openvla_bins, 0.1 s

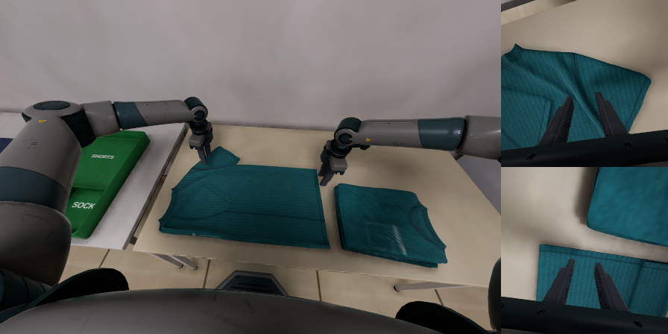R 309 50 746, 1 62 79, -9 78 -62, 39. L -207 -43 819, -4 62 79, 22 -76 61, 42. Base. Head 5 52. Camera 713, 0 -61 -79

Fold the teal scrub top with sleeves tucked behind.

129 122 136 128 126 129 77 132 120 138 128 129 129 84 128 128 128 128 128
